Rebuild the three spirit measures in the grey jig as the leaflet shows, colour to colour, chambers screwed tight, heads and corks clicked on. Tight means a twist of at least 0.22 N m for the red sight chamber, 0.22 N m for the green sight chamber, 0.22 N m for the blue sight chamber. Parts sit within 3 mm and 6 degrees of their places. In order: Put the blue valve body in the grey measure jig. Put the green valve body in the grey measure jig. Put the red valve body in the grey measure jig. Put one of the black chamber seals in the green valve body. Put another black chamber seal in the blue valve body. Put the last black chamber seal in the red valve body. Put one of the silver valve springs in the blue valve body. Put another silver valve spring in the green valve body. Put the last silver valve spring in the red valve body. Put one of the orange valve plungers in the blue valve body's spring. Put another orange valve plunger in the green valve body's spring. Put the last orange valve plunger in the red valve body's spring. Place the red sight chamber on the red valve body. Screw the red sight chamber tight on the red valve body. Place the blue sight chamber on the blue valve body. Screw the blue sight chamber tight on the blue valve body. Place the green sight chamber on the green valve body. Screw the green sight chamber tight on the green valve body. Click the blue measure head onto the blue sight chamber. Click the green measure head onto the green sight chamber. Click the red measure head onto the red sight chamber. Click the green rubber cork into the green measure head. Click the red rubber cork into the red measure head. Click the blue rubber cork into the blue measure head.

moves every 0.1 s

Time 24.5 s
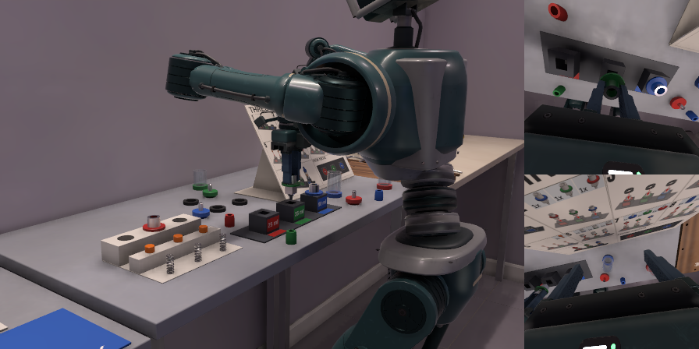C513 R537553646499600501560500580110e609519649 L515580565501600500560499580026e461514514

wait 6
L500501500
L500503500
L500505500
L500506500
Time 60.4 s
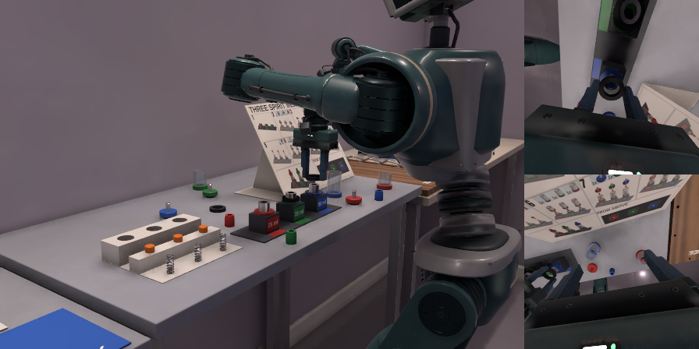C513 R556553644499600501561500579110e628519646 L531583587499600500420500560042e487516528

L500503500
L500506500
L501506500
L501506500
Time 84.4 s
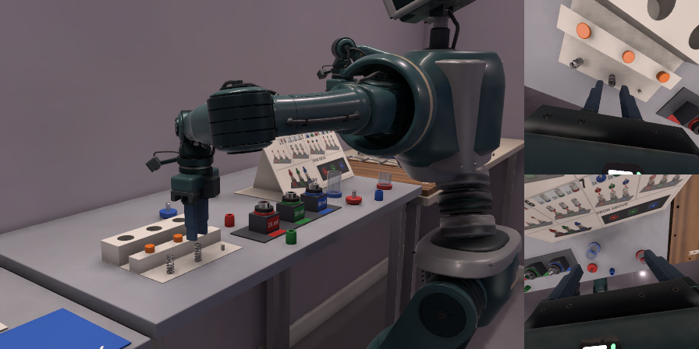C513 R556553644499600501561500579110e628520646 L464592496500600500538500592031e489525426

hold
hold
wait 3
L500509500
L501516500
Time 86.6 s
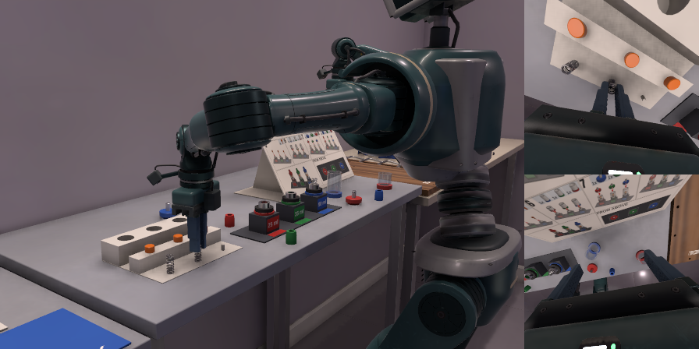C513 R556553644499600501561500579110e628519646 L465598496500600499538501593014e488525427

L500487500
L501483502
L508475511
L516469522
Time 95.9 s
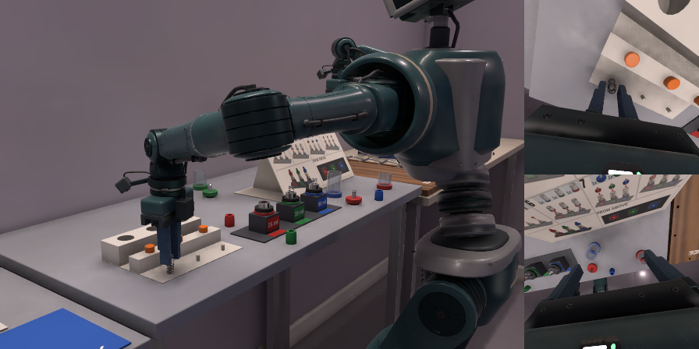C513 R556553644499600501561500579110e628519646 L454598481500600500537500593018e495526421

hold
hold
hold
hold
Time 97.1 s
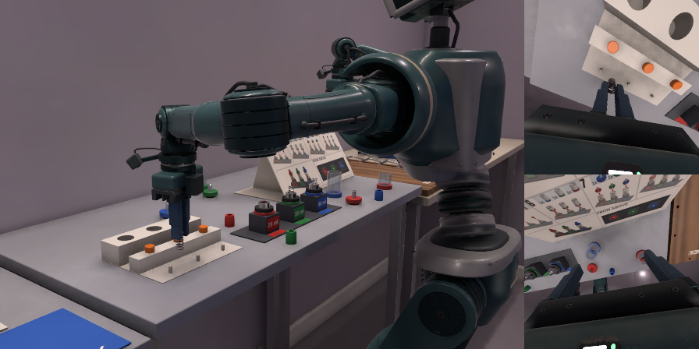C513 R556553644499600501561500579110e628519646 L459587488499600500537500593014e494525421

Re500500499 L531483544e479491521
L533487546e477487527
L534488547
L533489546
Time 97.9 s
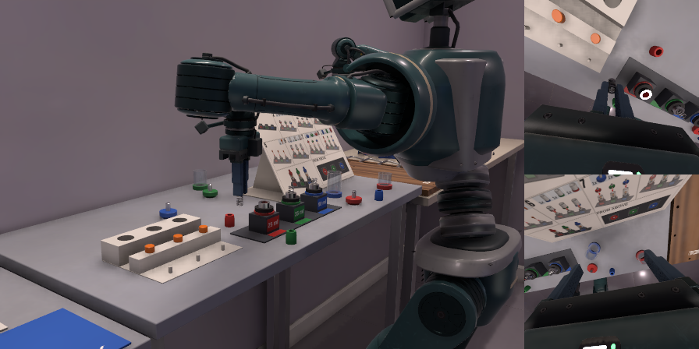C513 R556553644499600501561500579110e628519646 L487577527500600500537500593014e475516451

L529494541
L523497534
L520500528
L514503520
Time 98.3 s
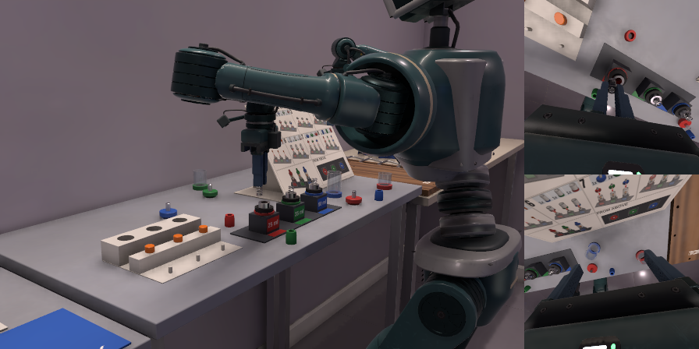C513 R556553644499600501561500579110e628519646 L496576541500600500537500593014e471512470

L509506513
L504506506
L502504502
hold
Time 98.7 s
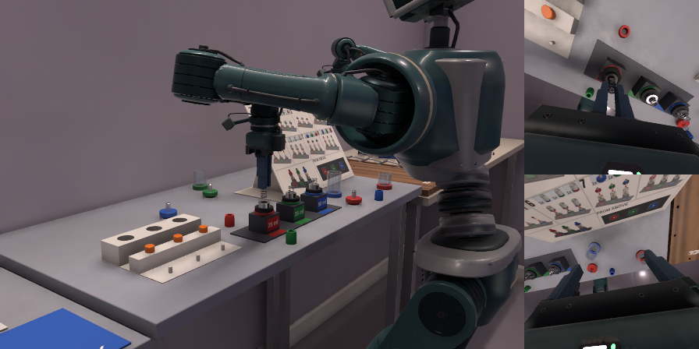C513 R556553644499600501561500579110e628519646 L498578543500600500537500593014e470513474

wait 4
L500501500
L500503500
L501505499
L501506499
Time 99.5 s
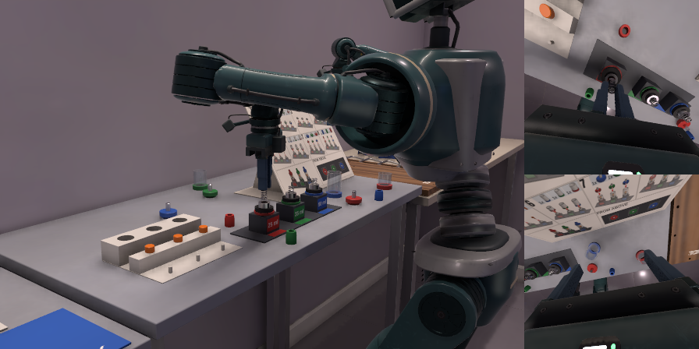C513 R556553644499600501561500579110e628519646 L498579543500600500537500593014e470513474

L500506500
L500506500
L500506500
L500506500
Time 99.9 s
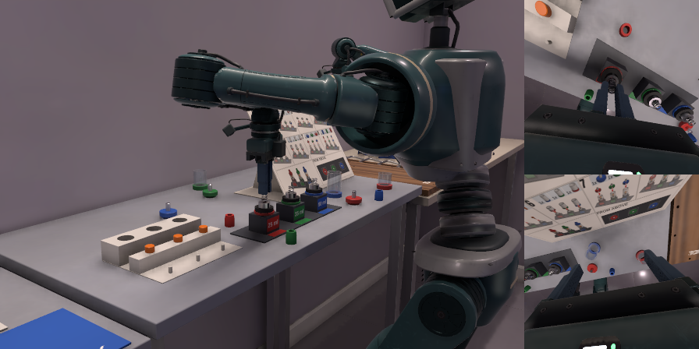C513 R556553644499600501561500579110e628519646 L498582543500600500537500593014e470514474

L500506500
L500506500
L500506500
L500506500
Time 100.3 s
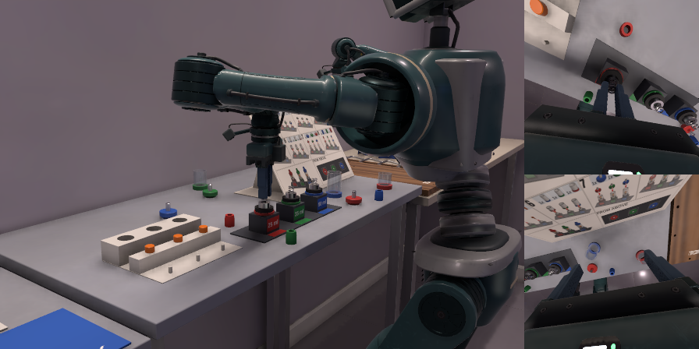C513 R556553644499600501561500579110e628519646 L498584543500600500537500593014e470516475

L500506500
L500504500
L500502500
hold
hold
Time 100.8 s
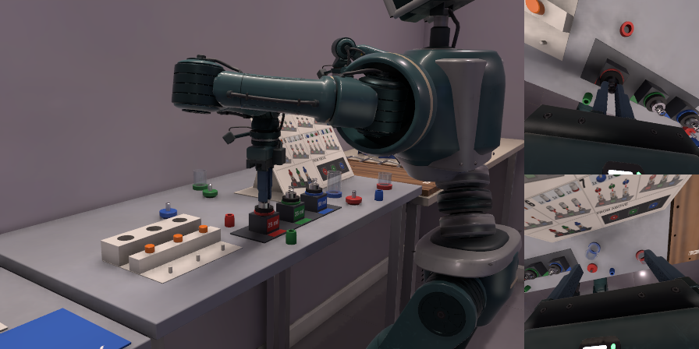C513 R556553644499600501561500579110e628519646 L498586543500600500537500593014e469517475

L500501500500500500515
L500501500500500500513
hold
hold
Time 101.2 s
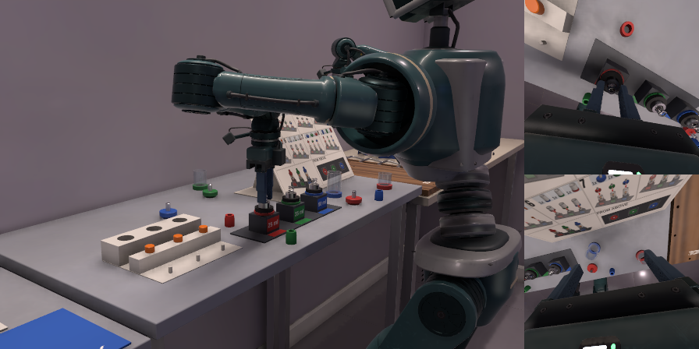C513 R556553644499600501561500579110e628520646 L498586543500600500537500593027e469517475

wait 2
L500496500
L500493500
L500489500
L498487498500500500509e502489497
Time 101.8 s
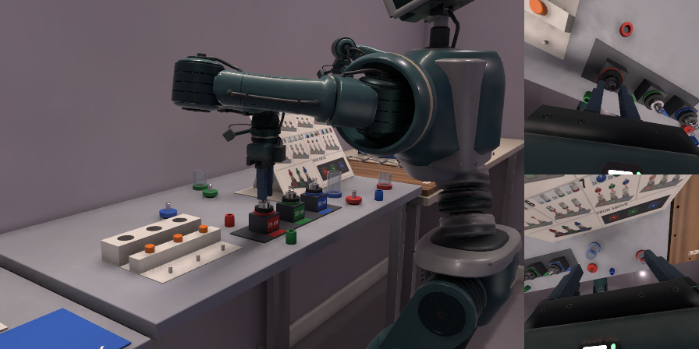C513 R556553644499600501561500579110e628519646 L498584543500600500537500593027e470516475

L487483491e503490485
L475482483
L465488476
L460496472
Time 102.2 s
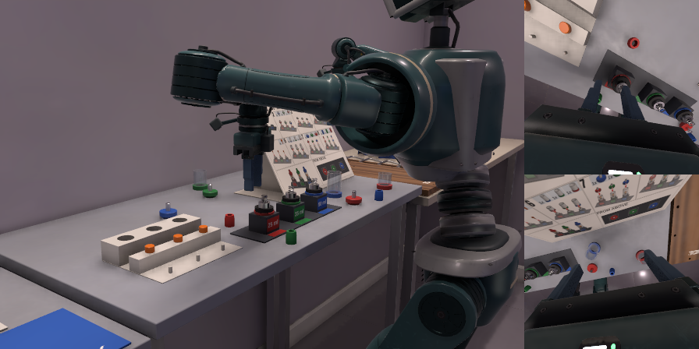C513 R556553644499600501561500579110e628519646 L489577537500600501537499593036e471513464

L458501471
L459505471
L463510474
L468516477
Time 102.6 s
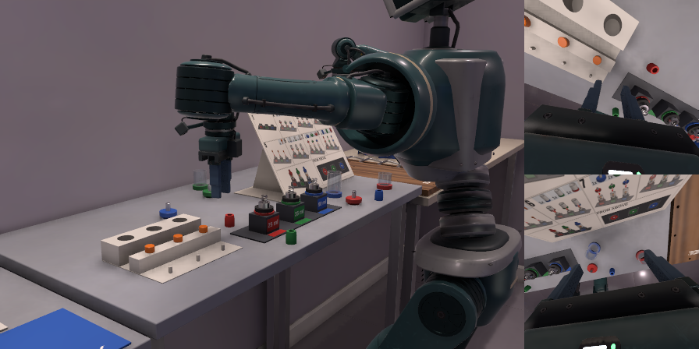C513 R556553644499600501561500579110e628519646 L472579525500600501537499593036e475517450

L477520484e504506490
L484521489e502505496
L492519494e501504497
L496516497
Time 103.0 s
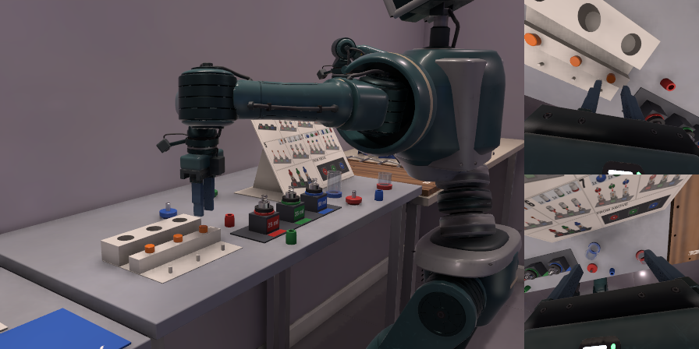C513 R556553644499600501561500579110e628520646 L465587519500600500537500593036e476520446

L499510500
L500506500
hold
hold
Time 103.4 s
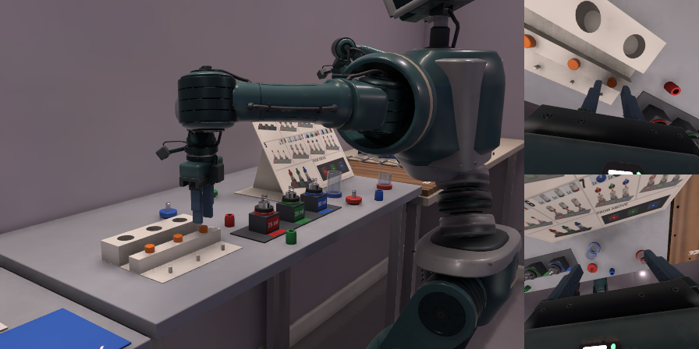C513 R556553644499600501561500579110e628519646 L465590519500600500537500593036e476520447

hold
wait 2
L500508500
L500515500
L500516500
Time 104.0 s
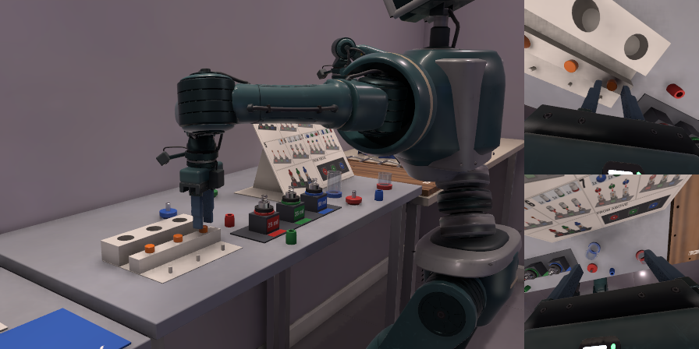C513 R556553644499600501561500579110e628519646 L465594519500600500537500593036e476521447

L499512500
hold
L500502500
hold
L501501500500501500465
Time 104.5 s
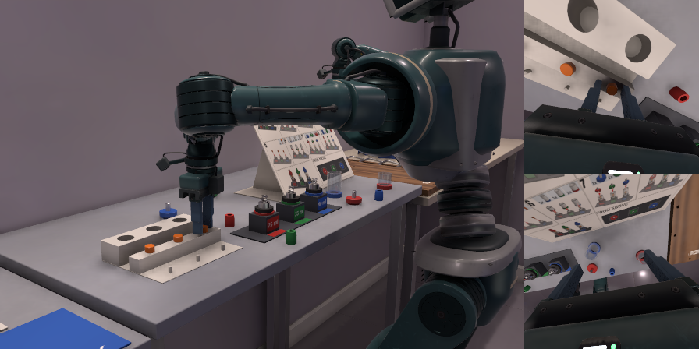C513 R556553644499600501561500579110e628519646 L465597519500600500537500593036e475522447

hold
L500500500
hold
hold
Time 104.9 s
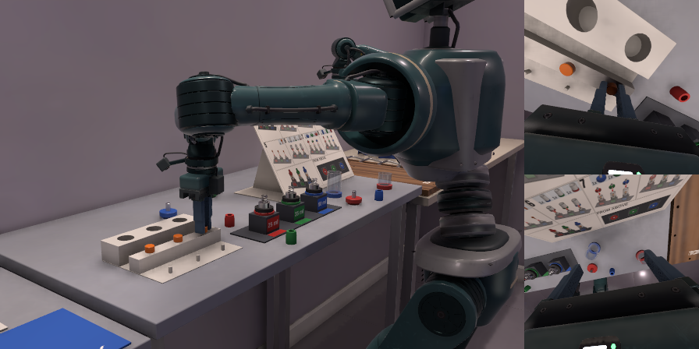C513 R556553644499600501561500579110e628519646 L465597519500600500538500592018e475522448

hold
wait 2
L500494500
L500488500
L500480500
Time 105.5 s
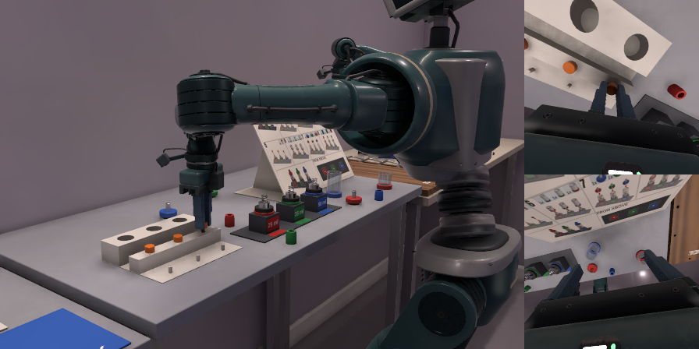C513 R556553644499600501561500579110e628519646 L465593519500600500538500592018e476522447

L501475502
L508469509
L517466518
L528470528499500500500e492482524
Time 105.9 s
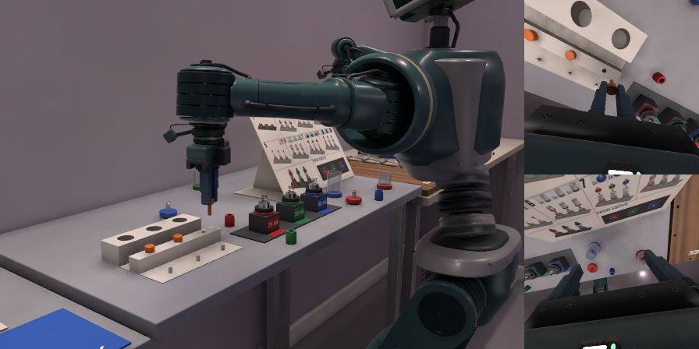C513 R556553644499600501561500579110e628519646 L469580524499600500538500593018e475518449

L535478535
L539487539
L540491541
L541494541
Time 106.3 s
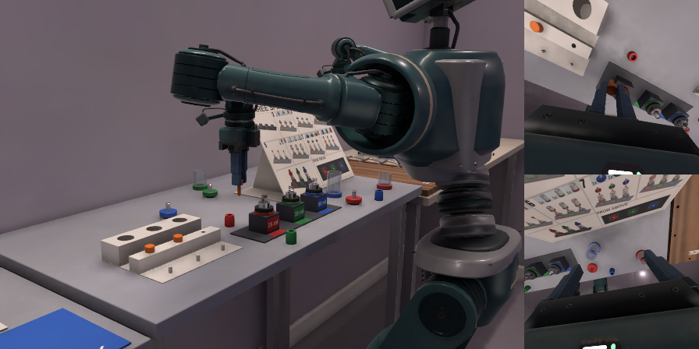C513 R556553644499600501561500579110e628520646 L486575541499600499538501593018e471512466

L540494541
L540494540e501490552
L541494541e505489554
L541494541e509491554
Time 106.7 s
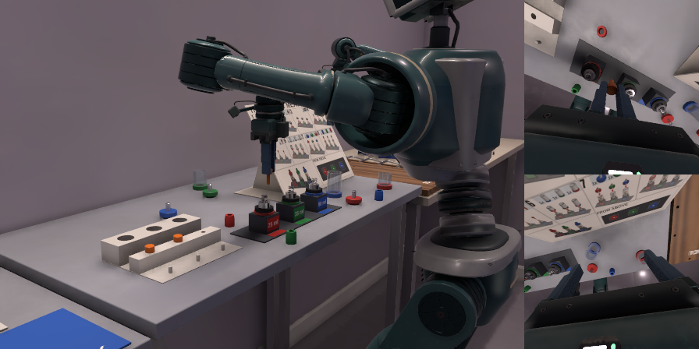C513 R556553644499600501561500579110e628519646 L503572558499600500538501593018e471508488

L540495541e513494553
L540495541e517495552
L539495540e520496549
L536497537
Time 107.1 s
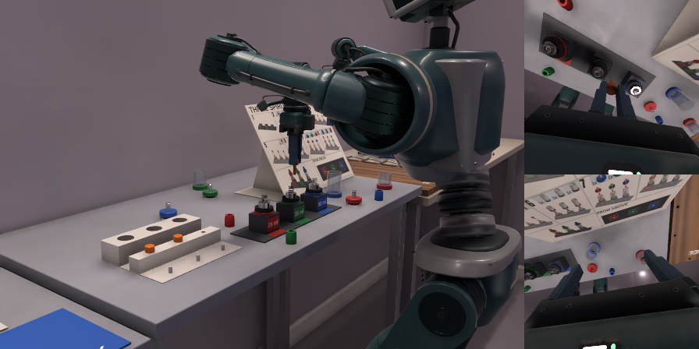C513 R556553644499600501561500579110e628520646 L519570575500600500538501593018e478506510

L532499533
L527502527
L521504521
L513506514
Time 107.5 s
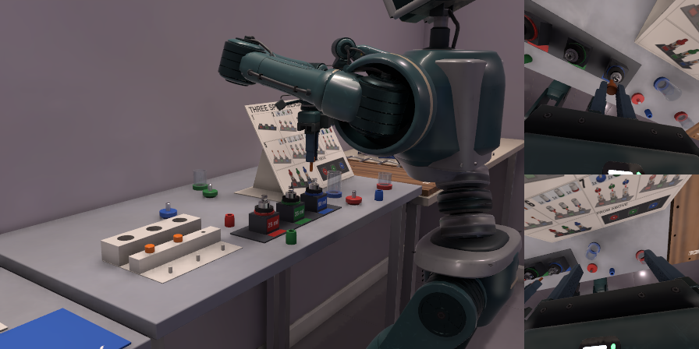C513 R556553644499600501561500579110e628520646 L530571586500600500538500593018e486507524

L508507509
L503506504
hold
L500501500
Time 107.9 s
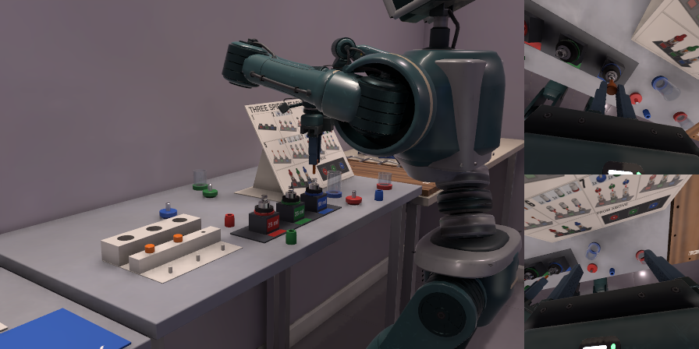C513 R556553644499600501561500579110e628520646 L531573587500600500538500593018e488508527

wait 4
L500501499
L501504499
L501506499
L501506500
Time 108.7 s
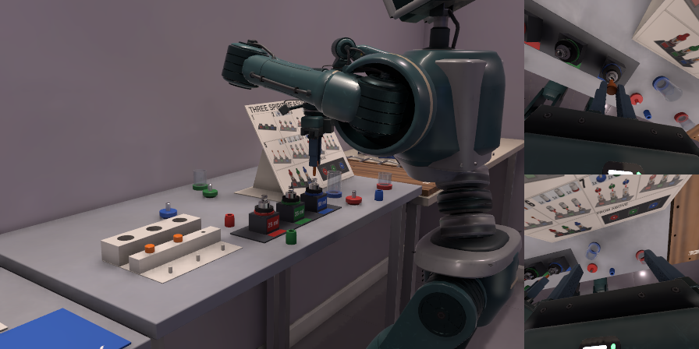C513 R556553644499600501561500579110e628520646 L531574587500600500538500593018e488509527

L501505500
L500506500
L500506500
L500506500
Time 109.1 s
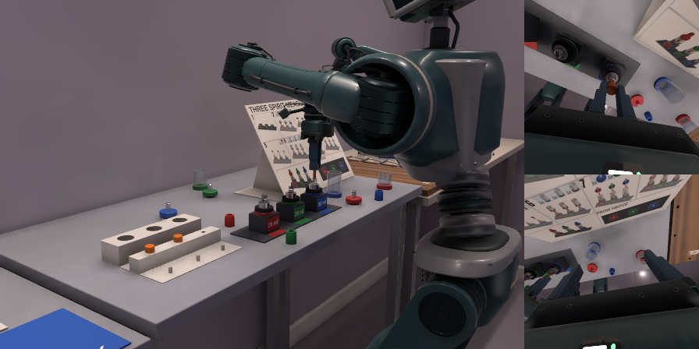C513 R556553644499600501561500579110e628520646 L531577587500600500538500593018e488510527

L500506500
L500506500
L500506500
L500506500
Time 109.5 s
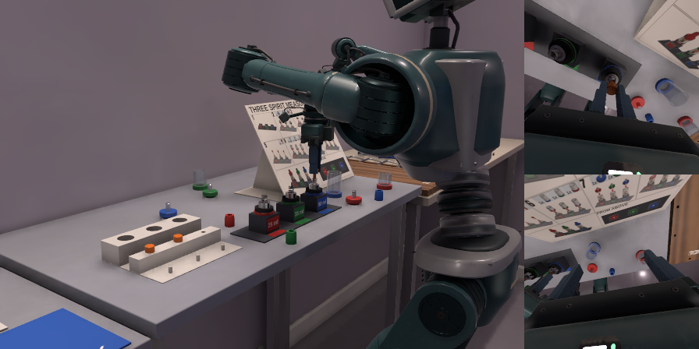C513 R556553644499600501561500579110e628520646 L531579587500600500538500593018e488511527

L500506500
L500505500
L500505500
L500505500
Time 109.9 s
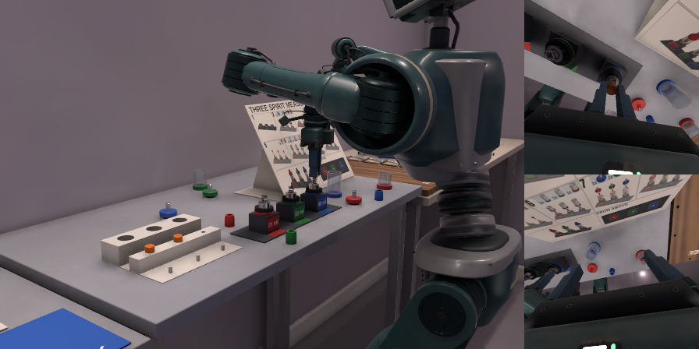C513 R556553644499600501561500579110e628520646 L531581587500600500538500593018e488513528

hold
hold
hold
L500500499500500500514
hold
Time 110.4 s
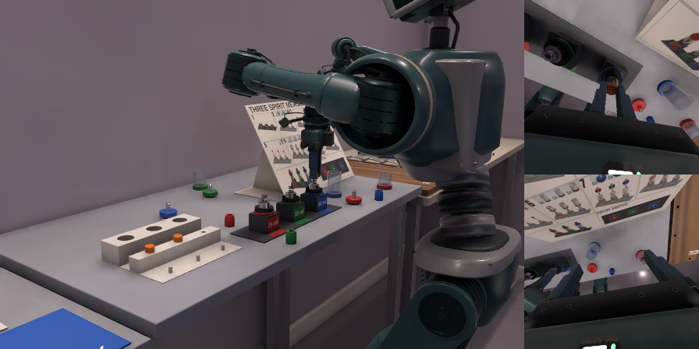C513 R556553644499600501561500579110e628520646 L531582587500600500538500593019e488513528

hold
hold
hold
hold
L500497501
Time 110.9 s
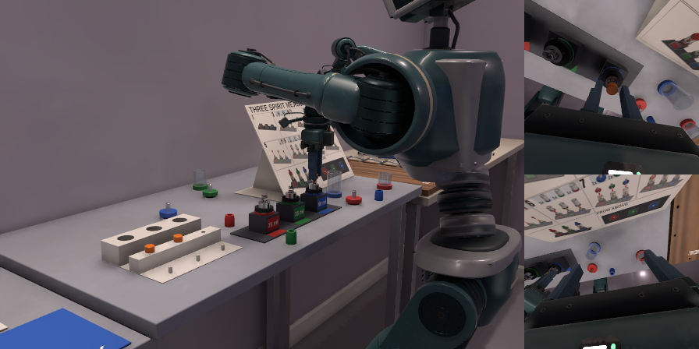C513 R556553644499600501561500579110e628520646 L531582587500600500538500593032e488513528

L500494501
L500490500
L498487497500500500504
L488485487
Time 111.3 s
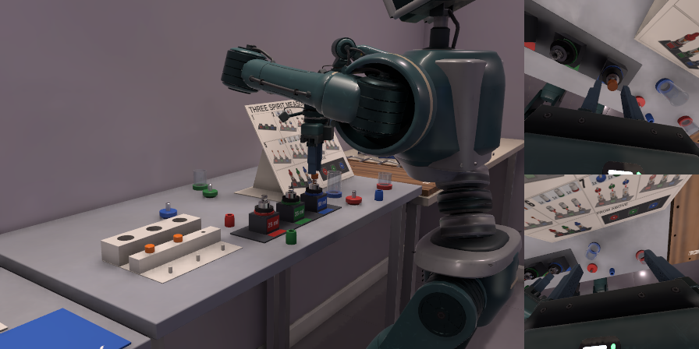C513 R556553644499600501561500579110e628520646 L531578586500600500538500592036e487511527

L476486475
L467493466e476491460
L463499461
L462503460
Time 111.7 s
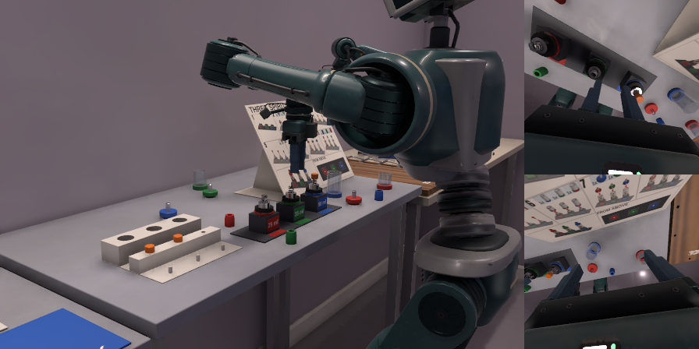C513 R556553644499600501561500579110e628519646 L517575572500600501538500593036e478508512

L462505460
L462506460
L462507459
L463506461
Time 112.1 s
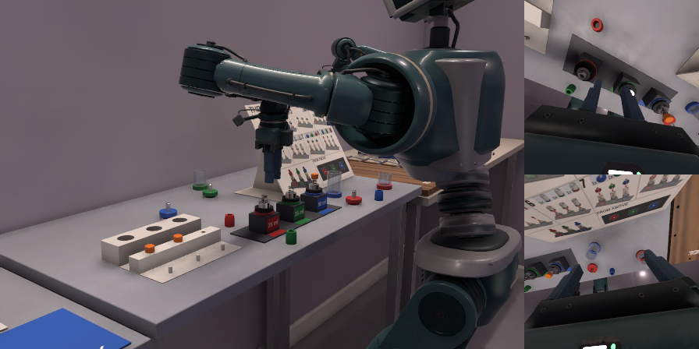C513 R556553644499600501561500579110e628520646 L501578555500600501538499592036e471511490

L463506461e496503449
L462506461
L461506460
L462506460
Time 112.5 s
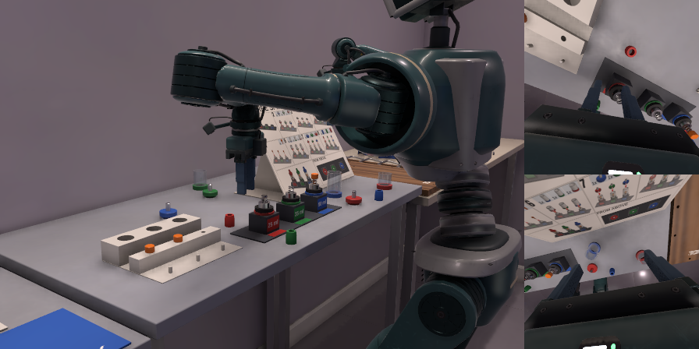C513 R556553644499600501561500579110e628519646 L485580538500600500538500592036e471513468

L462506460
L463506460
L463506460
L463507462e514505464
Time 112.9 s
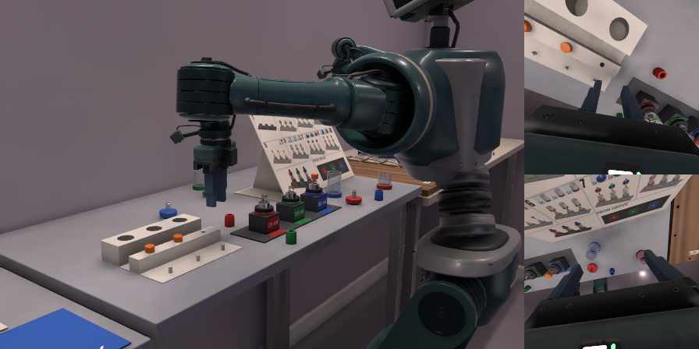C513 R556553644499600501561500579110e628519646 L470583521500600500538500593036e475517449

L464508463
L468508467
L473509472
L479510478
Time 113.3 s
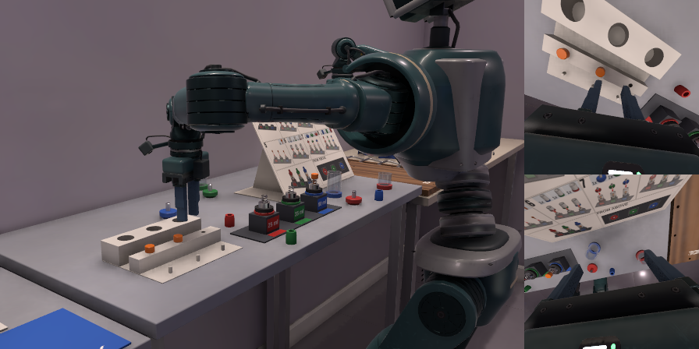C513 R556553644499600501561500579110e628519646 L457587508500600500538500592036e480520439

L484510484
L490509490
L495507495
L499504498
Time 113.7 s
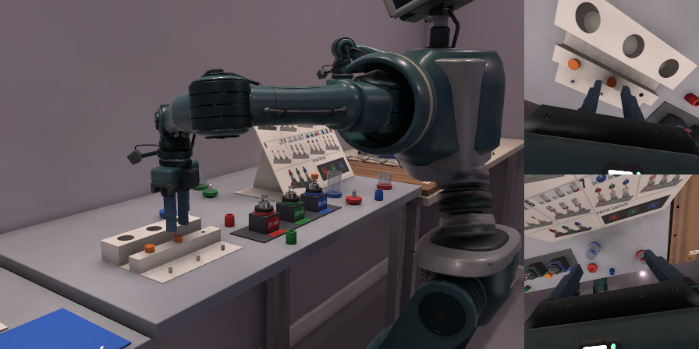C513 R556553644499600501561500579110e628519646 L453590504500600500538500593036e482521436

L500502500
hold
hold
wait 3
L500508500
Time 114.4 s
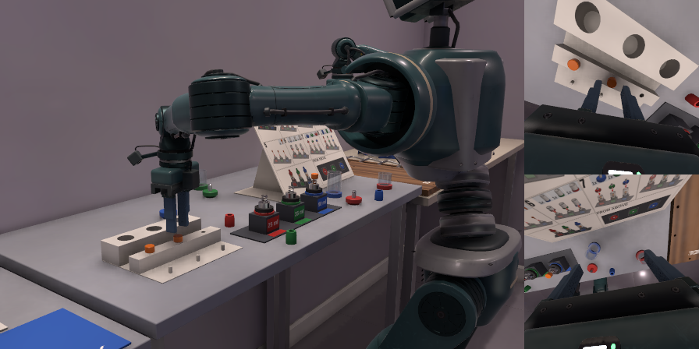C513 R556553644499600501561500579110e628519646 L453591504500600500538500593036e482521436

L500515500
L500516499
L500512500
L500506500
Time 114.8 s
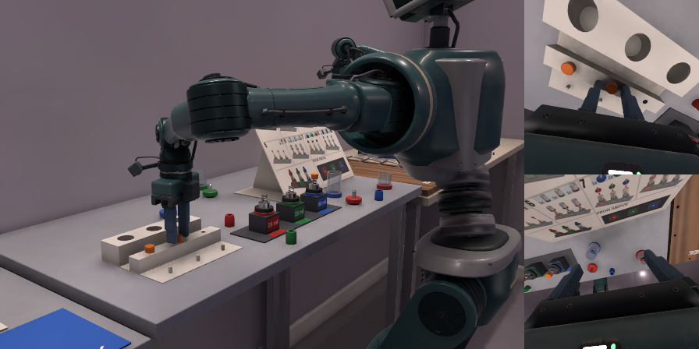C513 R556553644499600501561500579110e628519646 L454597504500600500538501592036e481523437

hold
hold
L500500500500500500465
hold
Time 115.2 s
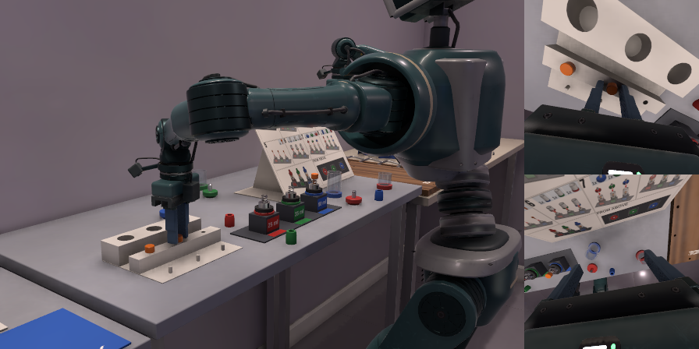C513 R556553644499600501561500579110e628519646 L454597504500600500538501592025e481523437

hold
hold
hold
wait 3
L500494500
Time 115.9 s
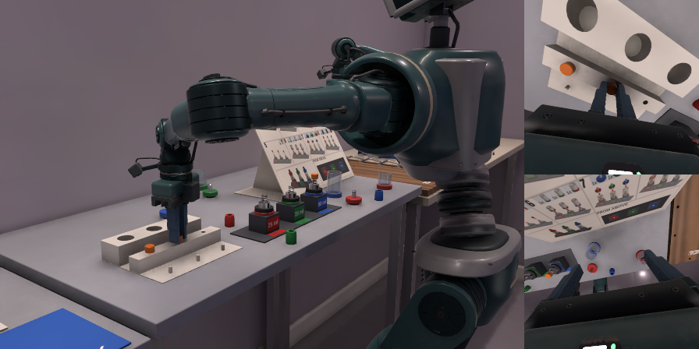C513 R556553644499600501561500579110e628519646 L454597504500600499538501592018e481523437

L500488500
L500480500
L501476501
L507470508
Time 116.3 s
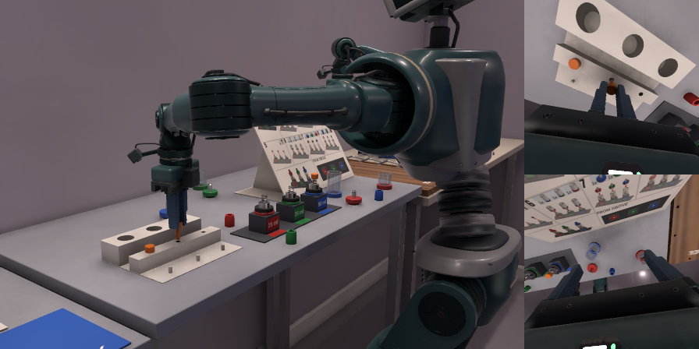C513 R556553644499600501561500579110e628519646 L454588505500600500538500593018e482522436

L515466516e497488506
L525470525e493486513
L532479531
L536486536
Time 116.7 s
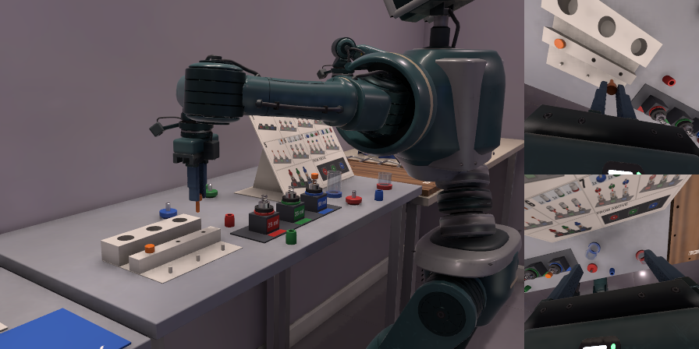C513 R556553644499600501561500579110e628519646 L465577516499600500538501593018e479517441

L538490537
L538492537
L538494537e488488537
L537494537e490486541
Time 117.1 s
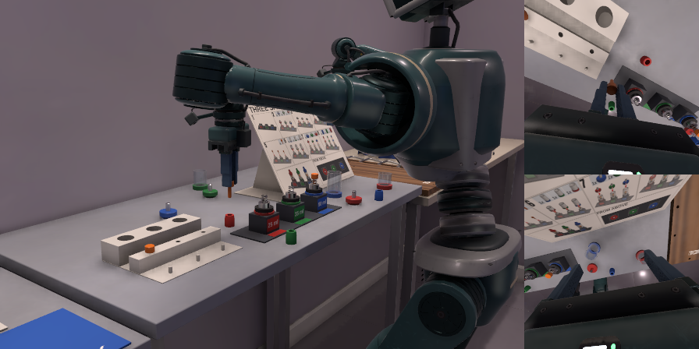C513 R556553644499600501561500579110e628519646 L481573532499600499538501593018e473513455

L538494537e492487543
L538494537e494490545
L538494538e497490549
L536495537e500491548
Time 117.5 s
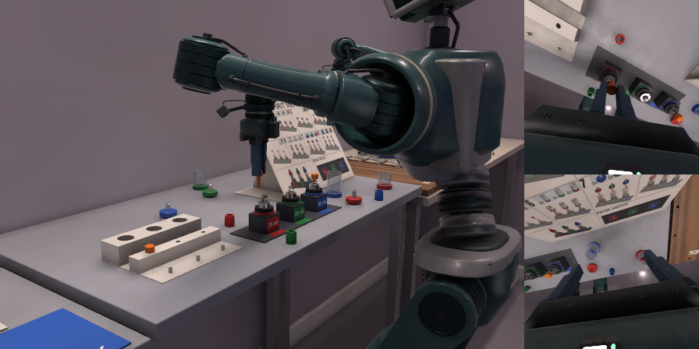C513 R556553644499600501561500579110e628520646 L496571547499600500538501593018e471508475

L536496536e503493548
L533498532e506493544
L529500529
L523502524
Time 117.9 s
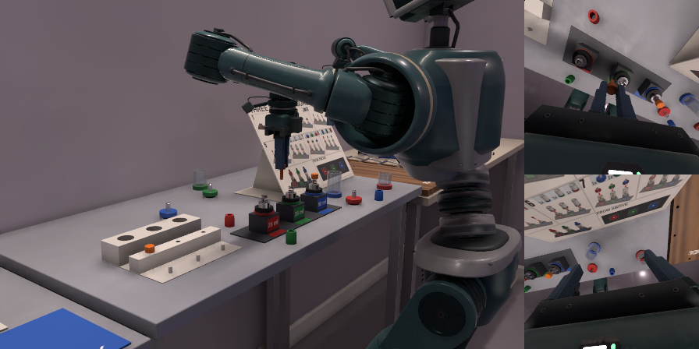C513 R556553644499600501561500579110e628519646 L510570561500600500538500592018e473505494

L518504518
L512506512
L507507507
L503505503
